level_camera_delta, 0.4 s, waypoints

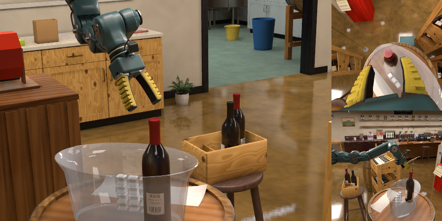R -66 387 1388, 40 82 -40, -71 1 -70, 67. Base. Camera 723, -1 28 96, 100 3 0

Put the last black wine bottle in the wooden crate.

R530573457499500500499
